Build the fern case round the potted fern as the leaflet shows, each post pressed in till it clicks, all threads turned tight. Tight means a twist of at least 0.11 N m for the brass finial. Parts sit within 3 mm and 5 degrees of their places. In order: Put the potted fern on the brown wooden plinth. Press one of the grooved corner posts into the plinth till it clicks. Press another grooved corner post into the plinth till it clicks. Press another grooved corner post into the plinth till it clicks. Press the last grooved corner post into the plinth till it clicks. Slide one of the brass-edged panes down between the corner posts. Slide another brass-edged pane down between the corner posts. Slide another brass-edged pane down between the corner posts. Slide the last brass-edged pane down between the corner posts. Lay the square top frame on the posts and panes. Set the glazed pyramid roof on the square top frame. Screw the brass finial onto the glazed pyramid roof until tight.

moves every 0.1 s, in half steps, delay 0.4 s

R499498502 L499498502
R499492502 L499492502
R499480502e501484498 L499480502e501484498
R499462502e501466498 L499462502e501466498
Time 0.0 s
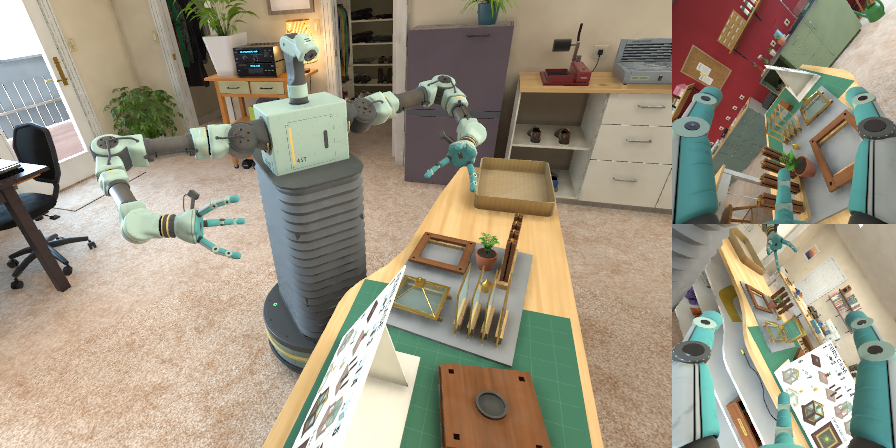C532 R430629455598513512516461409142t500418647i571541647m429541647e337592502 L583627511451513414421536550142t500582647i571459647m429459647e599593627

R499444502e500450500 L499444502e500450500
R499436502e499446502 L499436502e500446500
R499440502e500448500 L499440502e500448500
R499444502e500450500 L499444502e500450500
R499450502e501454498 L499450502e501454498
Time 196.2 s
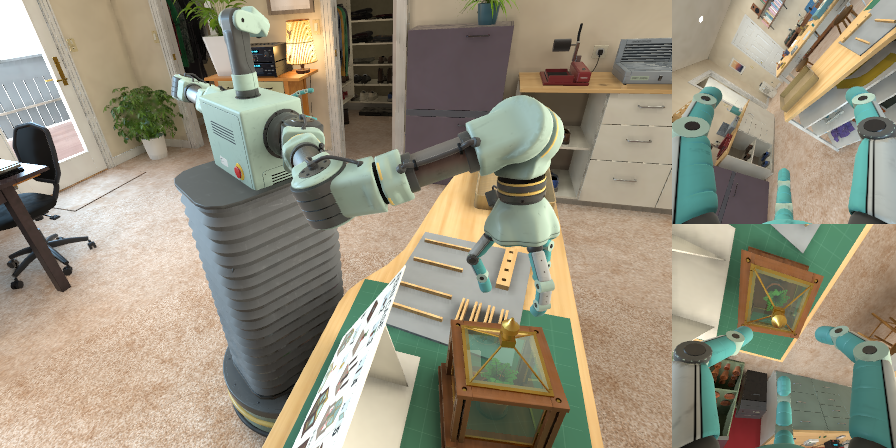C532 R566606356511598486589484457079t500452647i542524646m459524647e494571378 L469607632595513471468536412142t500582647i571459647m429459647e353573624

R498498499
hold
hold
hold
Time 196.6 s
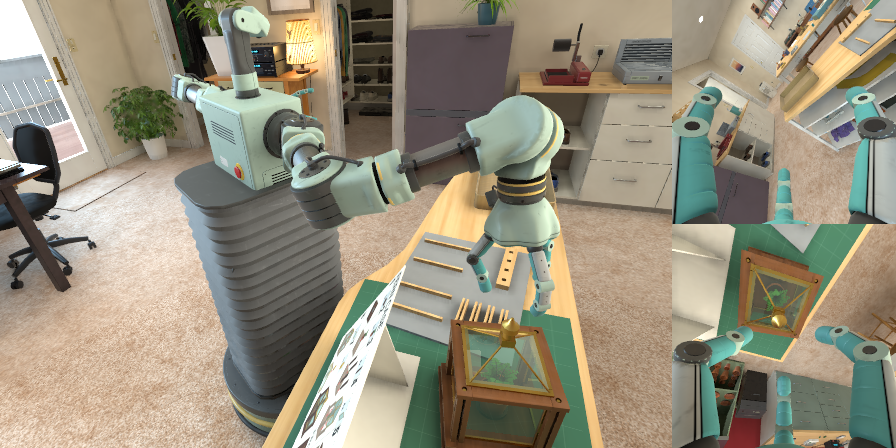C532 R566606356511598486589484457079t500452647i542524646m459524647e494571378 L469607632595513471468536412142t500582647i571459647m429459647e353573624

done
